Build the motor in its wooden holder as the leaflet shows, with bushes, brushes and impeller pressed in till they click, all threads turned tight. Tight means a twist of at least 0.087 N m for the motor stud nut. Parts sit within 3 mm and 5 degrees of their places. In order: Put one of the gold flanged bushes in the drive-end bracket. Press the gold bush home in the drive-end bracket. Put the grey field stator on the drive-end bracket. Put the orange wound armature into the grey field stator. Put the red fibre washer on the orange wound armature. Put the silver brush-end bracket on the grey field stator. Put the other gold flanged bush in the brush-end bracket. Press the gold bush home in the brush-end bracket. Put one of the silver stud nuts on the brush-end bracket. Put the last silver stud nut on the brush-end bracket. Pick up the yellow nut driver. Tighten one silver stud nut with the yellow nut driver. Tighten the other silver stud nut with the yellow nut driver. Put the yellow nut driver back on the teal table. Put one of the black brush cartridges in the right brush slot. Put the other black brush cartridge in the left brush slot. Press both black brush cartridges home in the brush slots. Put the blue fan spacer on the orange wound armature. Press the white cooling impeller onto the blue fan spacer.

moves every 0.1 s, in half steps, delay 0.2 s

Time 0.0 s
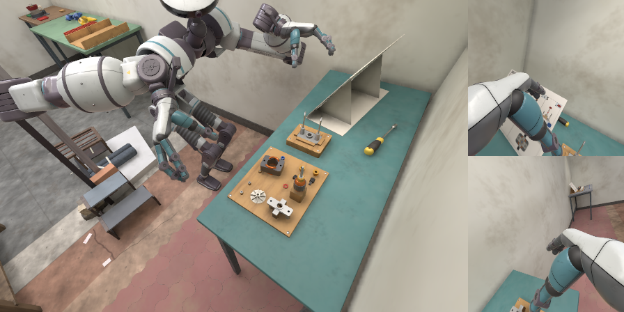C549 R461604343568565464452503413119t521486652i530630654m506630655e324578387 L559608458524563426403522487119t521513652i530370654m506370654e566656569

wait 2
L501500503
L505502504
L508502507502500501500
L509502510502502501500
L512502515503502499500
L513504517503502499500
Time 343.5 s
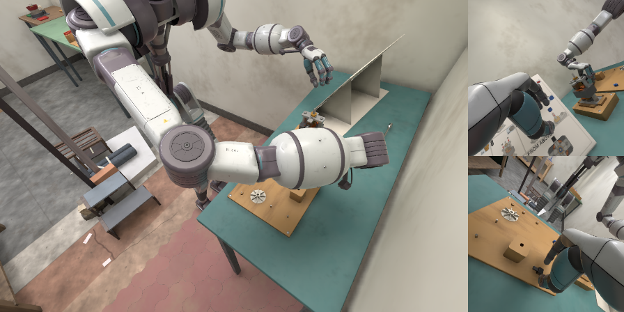C549 R550667363510599509428500569014t522534653i523583655m509554593e461591328 L573642466521579442472561574040t521472653i530412654m506411654e472633587

hold
R498506501
R499514503
R498522504
R499522503
R500518500
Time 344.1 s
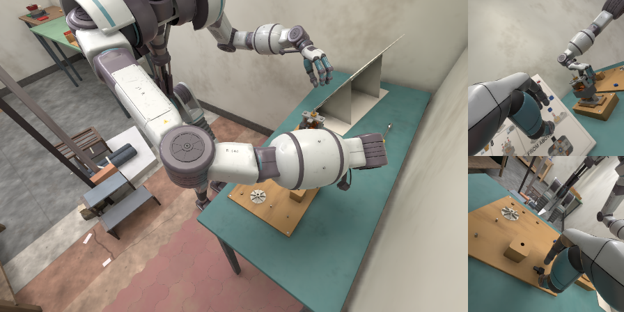C549 R550669363509599510428500569014t522534653i523583655m509554593e461592328 L573642466521579442472561574040t521472653i530412654m506411654e472633587

R500512500
R500506500
hold
Rt500503500i500496500
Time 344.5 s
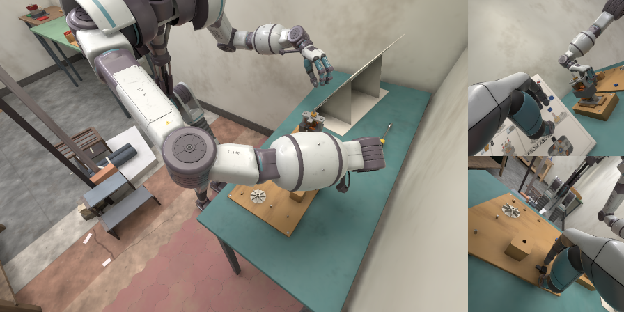C549 R550671363509599510428500569014t522534653i523582655m509554593e461593329 L573642466521579442472562574040t521472653i530412654m506411654e472633587

Rt500504500i500495500
Rt500504500i501494500
Rt500504500i501493500
R502506499t500504500i501493499
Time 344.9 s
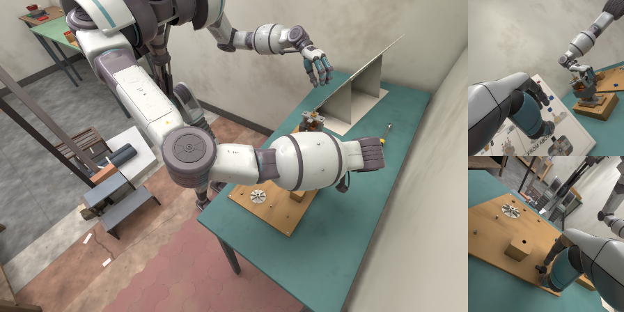C549 R549671363509599510428500569009t522537653i523580656m509554593e461593329 L573642466521579442472562574040t521472653i530412654m506411654e472633587

Rt500504500i501492499
Rt500504500i501492499
Rt500504500
Rt500502499i501495498
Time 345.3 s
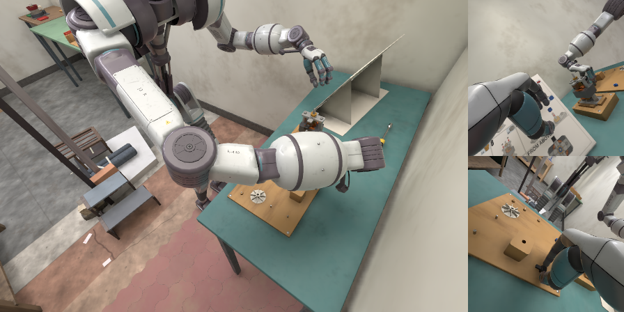C549 R550671364509599510428500569003t522541653i524575656m509554593e461593329 L573642466521579442472562574040t521472653i530412654m506411654e472633587

Rt500507498i501491497m500500497
Rt501512496i503486495m500499496
Rt501513496i502485495
Rt501513496m500500496
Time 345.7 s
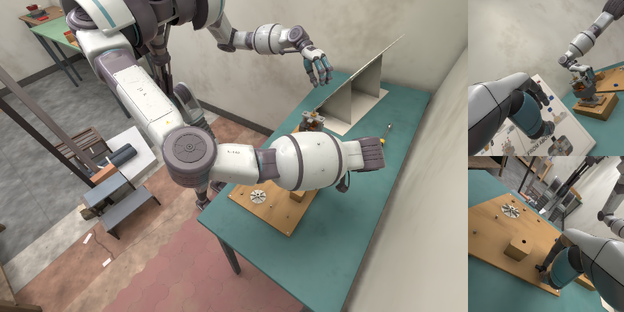C549 R550671364509599510428500569001t522542653i524574655m509554591e461593329 L573642466521579442472562574040t521472653i530412654m506411654e472633587

Ri502485495m500500496
Rm500500496
Rm500500496
hold
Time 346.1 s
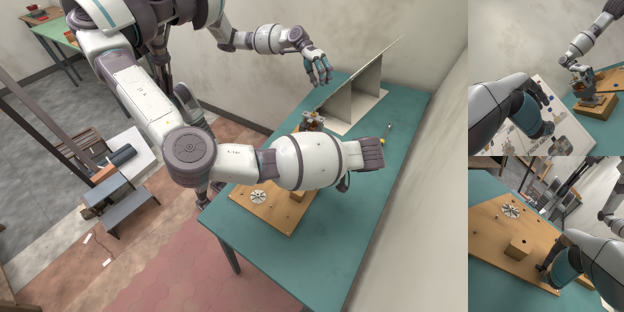C549 R550671363509599510428500569000t522543653i524574655m509554586e461593329 L573642466521579442472562574040t521472653i530412654m506411654e472633587

R499504498m500500496
R499498498
R500486500m500501497
R501464502498502497500
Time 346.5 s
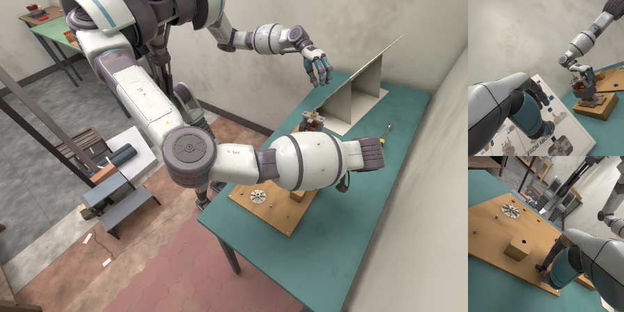C549 R550671363509599510428500569001t522543653i524574655m509554582e461593329 L573642466521579442472561574040t521472653i530412654m506411654e472633587

R501442506496502493500t501508498i501490497m500501498e486466478
R500422516490502487500t501504499i501493498m500501498e481456469
R503410528487502482500m500501499e477450467
R505412542484504477500e478456469
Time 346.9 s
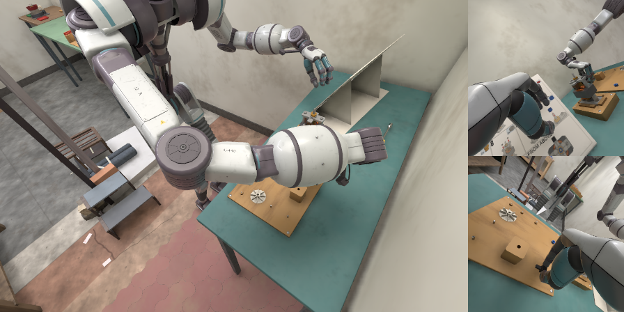C549 R550661365514599506429506570002t522542653i524574655m509555579e458588325 L574641466521579442472562574040t521472653i530412654m506411654e472633587

R511412552484504474500t501507498i501492498e484456474
R513418563486504478500t501506498i501494498e496462486
R516424572491502482500t501507498i501492498e511466498
R521434581497500488500t501506498i501493498e526474512
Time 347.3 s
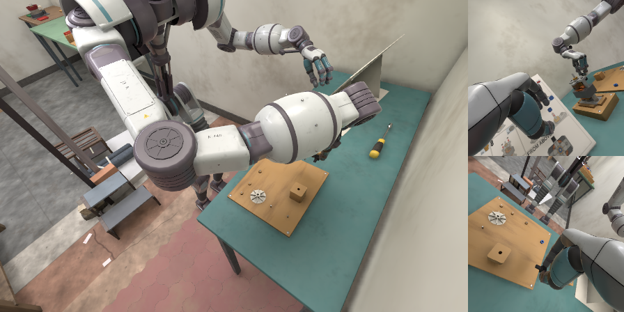C549 R552643374530595494433526570003t522542653i524574655m509556579e455579320 L573642466521579442472562574040t521472653i530412654m506411654e472633587

R524444586503500493500t501506499e537482522
R528452591506500499500e547488530
R527460594508498502500e554494538
R529470597512498509500i501494498m500500501e562500551
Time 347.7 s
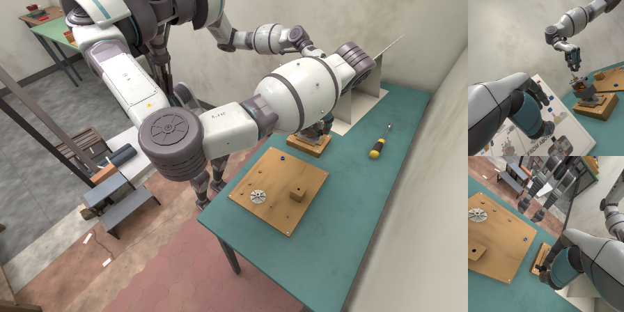C549 R557631391536593493435530570003t522541653i524573655m509556579e463574324 L573642466521579442472561574040t521472653i530412654m506411654e472633587

R532478598514498515500e567504564
R532494598514496522500e575510576
R531512596514496527500e575520583
R528530584513496525500i501493498e565528582
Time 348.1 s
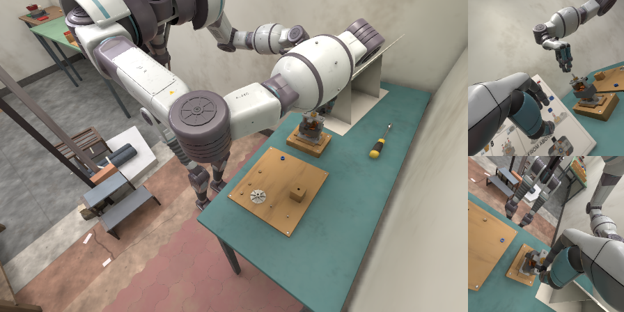C549 R562626411527596502432518571003t522542653i524574655m509556580e476574336 L573642466521579442472561574040t521472653i530412654m506411654e472633587

R525540567510498520500e550528575
R516548544506498513500e532528556
R507548526502500508500e516526534
R502536511t501507498
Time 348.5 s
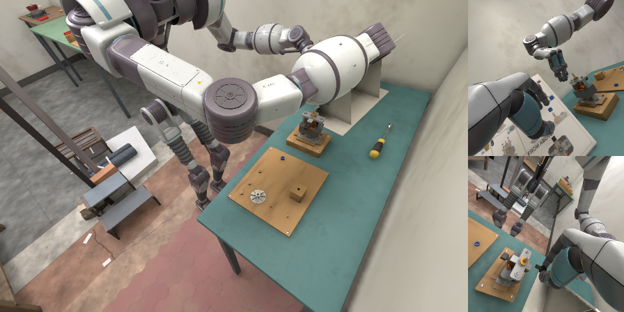C549 R567635427510599509429501570003t522542653i524574655m509556580e487580351 L574642466521579442472561574040t521472653i530412654m506411654e472633587

R499522503500500500500t501506498
R500510500
hold
hold
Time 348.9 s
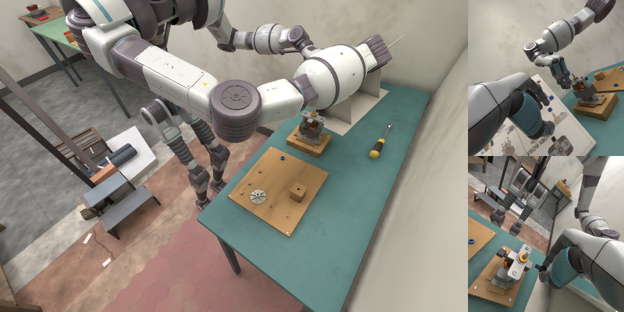C549 R567639428510599509429500570003t522542653i524574655m509556580e488583353 L573642466521579442472561574040t521472653i530412654m506411654e472633587

hold
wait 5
R500508500
R500516500
R499526498503502501500
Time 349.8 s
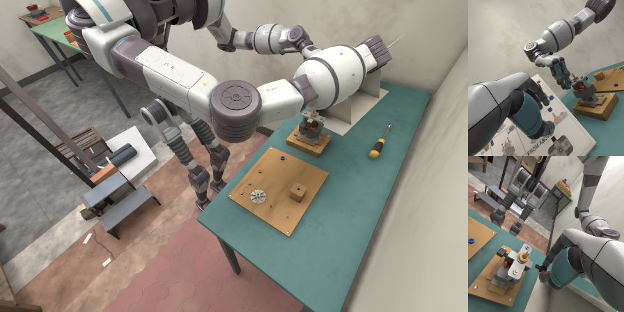C549 R567639428510599509429501570003t522542653i524574655m509556580e488583354 L573642466521579442472562574040t521472653i530412654m506411654e472633587

R501528497
R499524494
R498512497
R494504494
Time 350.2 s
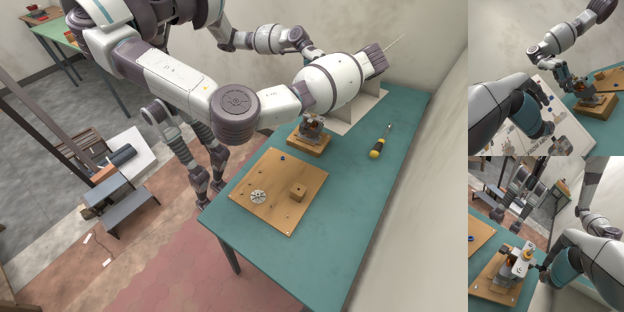C549 R567645427510599510429499571003t522542653i524574655m509556580e487586354 L573642466521579442472561574040t521472653i530412654m506411654e472633587

R492502495
R493500493
R495500491
R496500493
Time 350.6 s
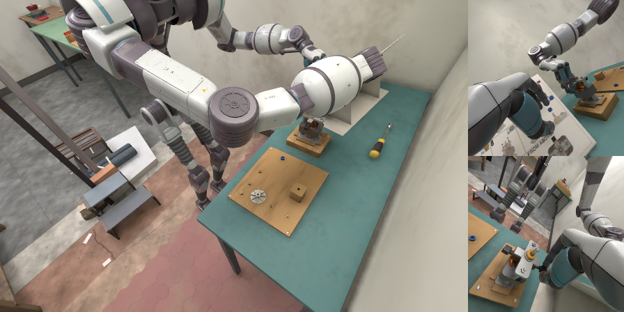C549 R566645426510599510429500571003t522542653i524574655m509556580e486587353 L573642466521579442472561574040t521472653i530412654m506411654e472633587

hold
hold
Rt501508498i501492498
Rt501507498i501493498m500500499
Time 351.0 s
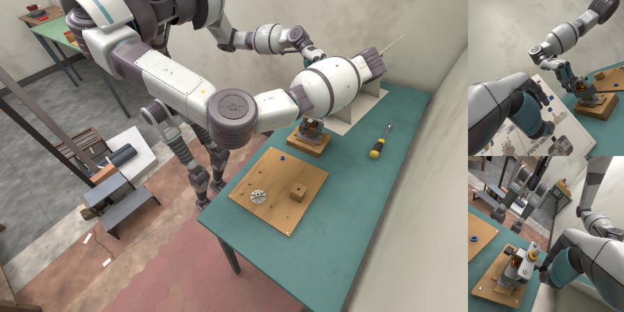C549 R565645425510599510429500571003t522542653i524574655m509556580e485587352 L573642466521579442472562574040t521472653i530412654m506411654e472633587

Rt501508498i501491498
Rt502509498i502490497
Rt502511497i502488496
Rt502512497i502487496
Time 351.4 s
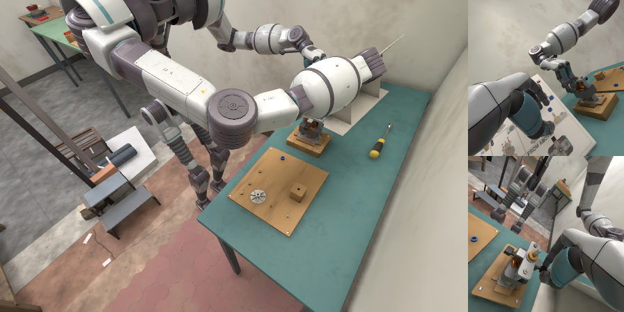C549 R565645425510599510429500571002t522542653i524574655m509556579e485587352 L573642466521579442472561574040t521472653i530412654m506411654e472633587

Rt502513496i502486495
Rt502511497i502488497
Rt502505499i501494499
R496500498498502497500t502507498i501493498
R495500496494502494500t502506499e492490484
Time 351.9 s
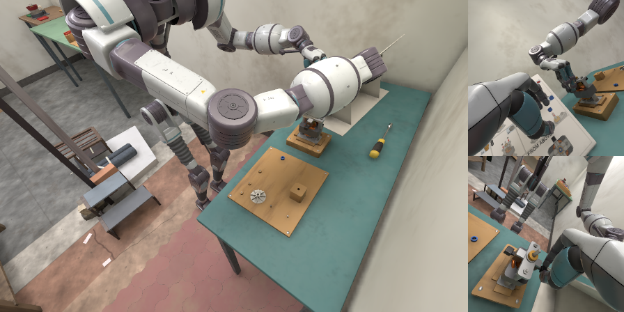C549 R565645425510599510429500571002t522542653i524573655m509556579e485587352 L573642466521579442472561574040t521472653i530412654m506411654e472633587

R493500497493502493500
R495500496498504497500t502508498i501491497
R499500494505504504500t503509497i502490497
R502502492510506513500t504511497i502489497
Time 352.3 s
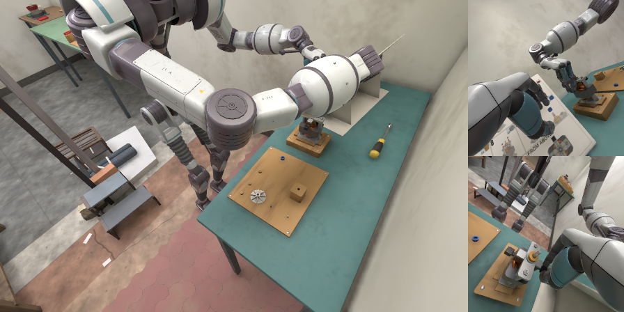C549 R565645425514599507430505571003t521542653i524574655m509556579e484586349 L573642466521579442472562574040t521472653i530412654m506411654e472633587

R504504491512506516500t504512496i502488496
Rt504513496i502486495
R496500498498502497500
R494498501490500487500
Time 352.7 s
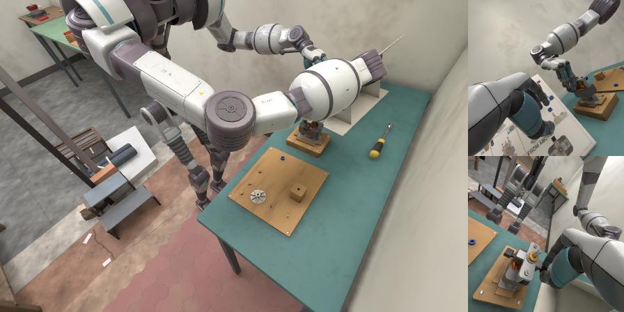C549 R565645424506599513433494574002t521543653i524574655m509556579e484588351 L574642466521579442472561574040t521472653i530412654m506411654e472633587

R492498502488500484500e492482479
R496500500493498493500
R499500498502494503500
R501500497510492513500
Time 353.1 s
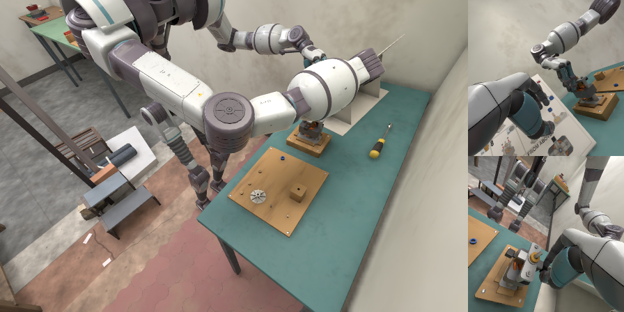C549 R565645424514599507433504574002t522542653i524573655m509556579e483586348 L573642466521579442472562574040t521472653i530412654m506411654e472633587

R502500496511490514500
R501500497
R499500503498500497500
R497500502493504493500t503512497i502488497
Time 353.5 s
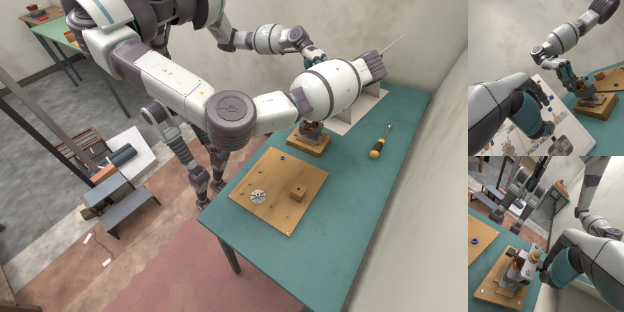C549 R565645424506599514429494570002t522542653i524573655m509556579e485588352 L574642466521579442472561574040t521472653i530412654m506411654e472633587

Rt503514496i502487496
hold
R500500500
R500500500
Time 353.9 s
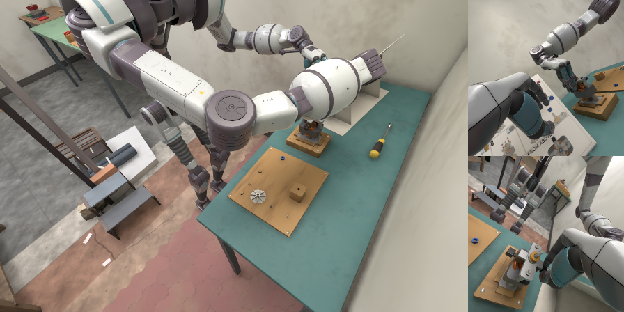C549 R565645424509599511430499571002t522542653i524573655m509556579e484587350 L573642466521579442472561574040t521472653i530412654m506411654e472633587

Rt503512497i501489497
Rt503507498i501494498
Rt503506498i501495498
Rt503508498i501493498
Rt503506499i501495499
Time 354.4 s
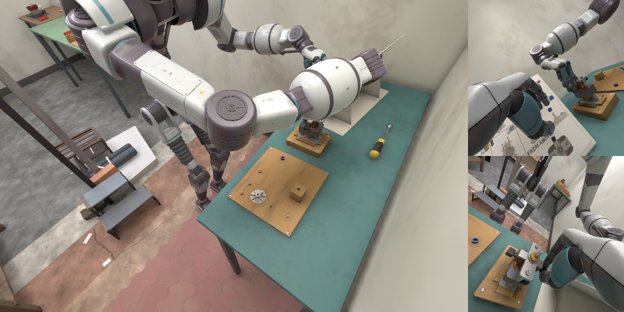C549 R565645424509599511430499571003t522542653i524573655m509556579e484587351 L573642466521579442472561574040t521472653i530412654m506411654e472633587

hold
Rt502505499i501496499
Rt501502499i500498499
Rt500500499i499500500
Rt500499500i500501500
Ri500501500
Rt500499500i500501500
Rt500497500i499503500
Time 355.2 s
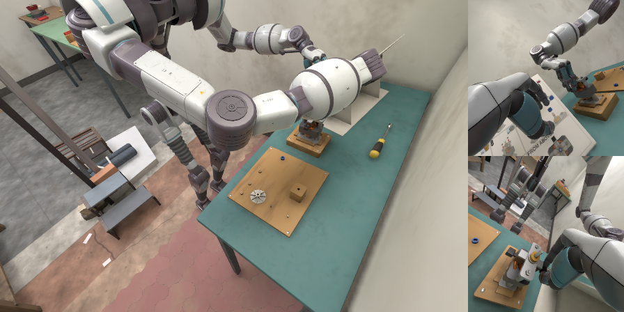C549 R565645424509599511430499571005t522540653i524575655m509556579e484587351 L573642466521579442472561574040t521472653i530412654m506411654e472633587

Rt500493500i499507500m500499503
Rt500494500m500500505
Rt500497500m500499510
hold
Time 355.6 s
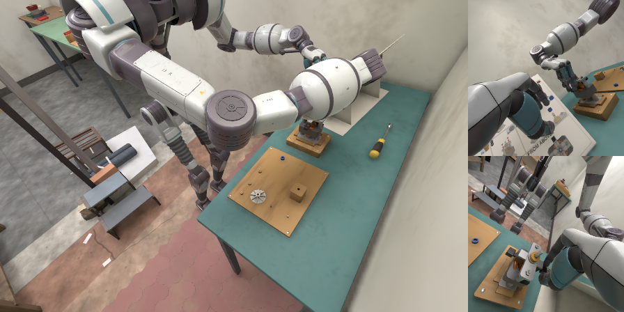C549 R565645424509599511430499571011t522535653i523579655m509555580e484587350 L573642466521579442472561574040t521472653i530412654m506411654e472633587

Rm500501505
R500498500m500500503
R500492500m500500503
R500480500
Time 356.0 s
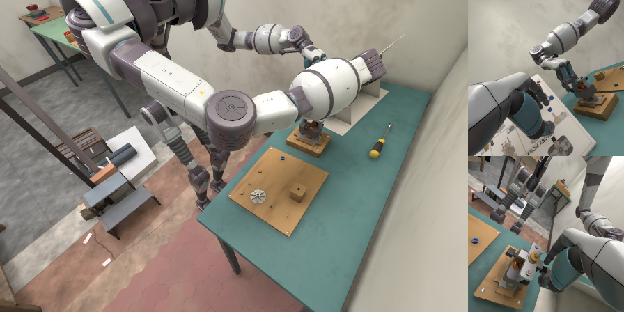C549 R565645424509599511430499571015t522534653i523582655m509555589e484587350 L573642466521579442472561574040t521472653i530412654m506411654e472633587

R500460500m500500502e502476492
R500440500t500499500i500501499e503466489
R502426499500504500500t500496500i500504499e504462488
R499428498499508503500t500492500i499508499e502466487
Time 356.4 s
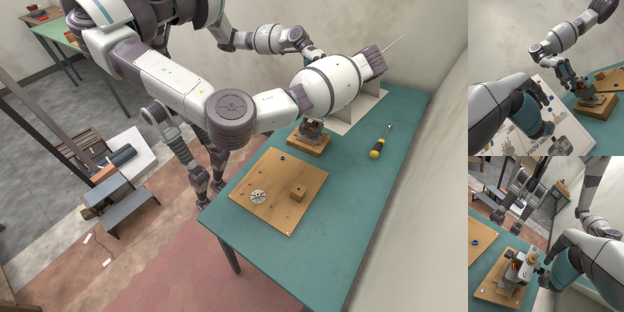C549 R564640424509599511430499571014t522534653i523582655m509555592e485583349 L573642466521579442472561574040t521472653i530412654m506411654e472633587

R497444495499516506500t500490500i499510500
R495464491500524507500t500489500i499511500
R494484490501530509500t500489500i499511500
R494494490501532509500t500488500i499511500
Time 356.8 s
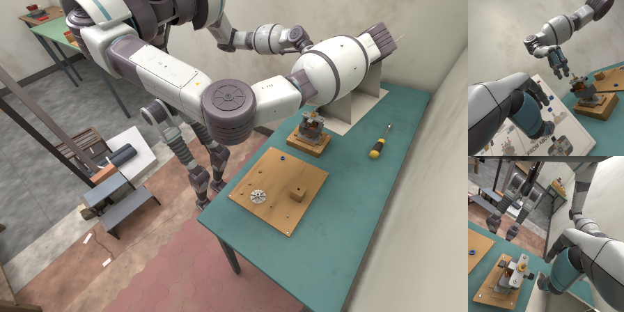C549 R564627424508599509436498577027t521525653i522591654m509555592e484578346 L573642466521579442472562574040t521472653i530412654m506411654e472633587

R494500490499534510500t500488500i500511500
R495502491499536510500t500488500i500511500e477502474
R495502491500536512500t500489500i500511500e477500474
R495502491502534511500t500489500i500511500e474502473
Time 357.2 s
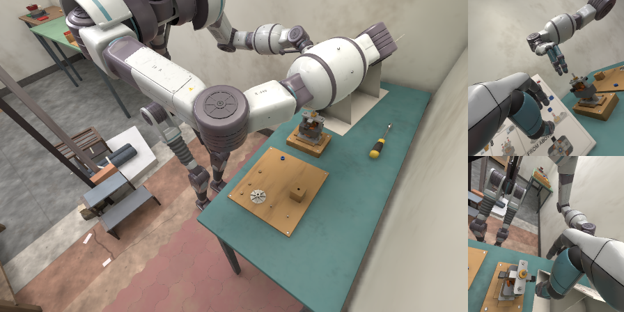C549 R562625422503600507455495589048t521511653i521605654m509555592e480579341 L573642466521579442472562574040t521472653i530412654m506411654e472633587

R493504493501534509500t500489500i500511500
R495502491499534510500t500489500i500511500
R495502491499534510500t500490499i500509499
R495502491501536509500
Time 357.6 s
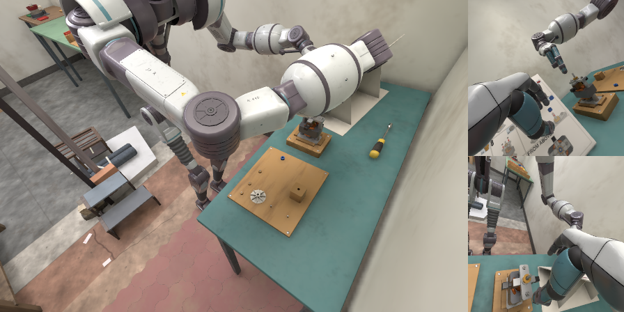C549 R561626420497600507482493598073t521495653i521622654m509555592e475579336 L573642466521579442472562574040t521472653i530412654m506411654e472633587

R496504493501536509500
R496504493499536510500e475494475
R496504493499534510500e476490477
R496504490499534510500e474492476
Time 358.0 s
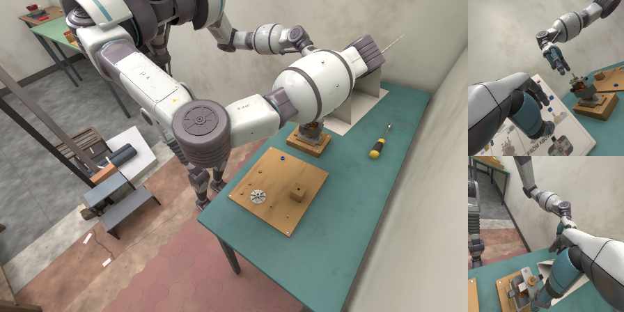C549 R560626418492599508505493600081t521489652i521627654m509555592e470579331 L573642466521579442472562574040t521472653i530412654m506411654e472633587

R495506491501534509500e474496476
R495506491501534509500
R495506491499534510500
R495506491499536510500
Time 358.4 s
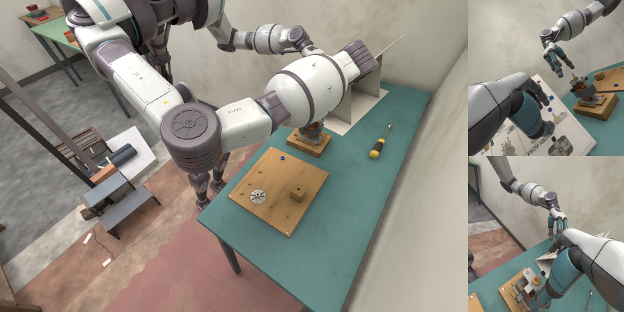C549 R559627417487599510529494595082t521489652i521627654m509555592e465578327 L573642466521579442472561574040t521472653i530412654m506411654e472633587

R495510491499536510500
R496514493500534507500
R497524495500528507500e483494487
R498534497499522506500
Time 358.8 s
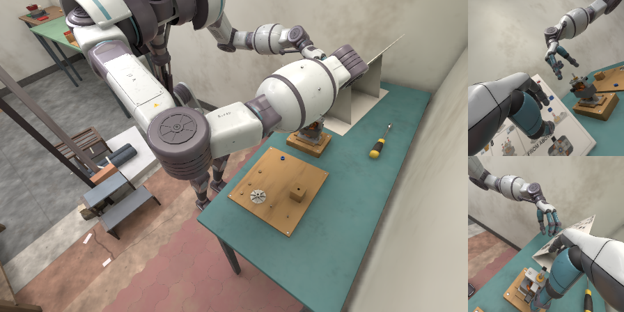C549 R558629415483598513552498585082t521489652i521627654m509555592e461576323 L573642466521579442472562574040t521472653i530412654m506411654e472633587

R499542498499512503500
R499548498501506502500
R500538500
R500524500
